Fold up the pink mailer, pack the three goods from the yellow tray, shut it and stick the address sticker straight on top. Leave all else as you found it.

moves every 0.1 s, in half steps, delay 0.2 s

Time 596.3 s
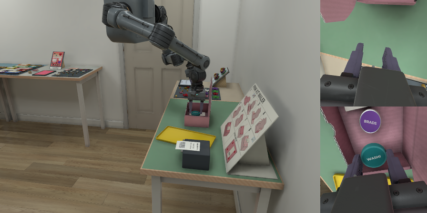C522 R549638560499600500599501483049e502528522 L560617625530593482411535528040e514584708

R502530499499500498510
R499514498
hold
R500502500
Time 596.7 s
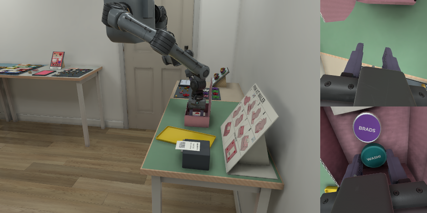C522 R550649560500600500599500483048e502534526 L560617625530593482411535528040e514584709

hold
hold
R500492500
R497462500
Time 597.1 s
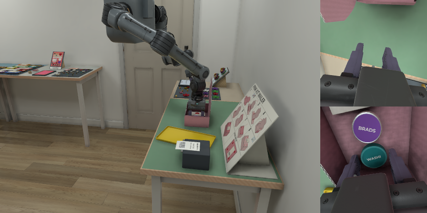C522 R550649560500600499599500483058e502535526 L560617625530593482411535528040e514584708

R493430497
R491416494e489450464
R490418490503500500482e486448463
R487438458506500501500e468454451
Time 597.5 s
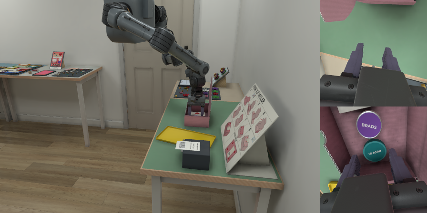C522 R549641560500600499599499484058e501530522 L560617625530593482411535528040e514584708

R485454423507500500500e451460441 L503498498500498503500
R485460405507500500500 L516492489496496512500
R495458409507500500500 L533484481491496521500
R513448420509500499500 L541480479488494525500
